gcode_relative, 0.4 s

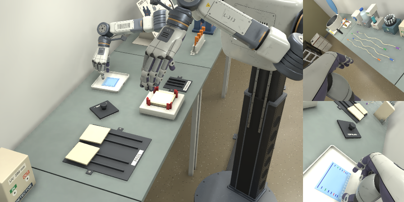R 220 -729 52, 0 2 -100, 89 46 1, 36, tips 15 12 124, 15 82 125, 6 44 74, -10 40 66, -22 40 60. L 625 -15 517, 0 0 -100, -100 0 0, 96, tips 15 12 123, 21 -106 124, 4 -106 125, -13 -107 122, -28 -104 102. Base. Camera 1282 550 1051, -60 -54 -58, -66 75 -2

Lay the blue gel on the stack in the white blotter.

T1 G91 G1 X0.3 Y-1.1 Z-10.4 A0.0 B0.0 C0.0 S36.2
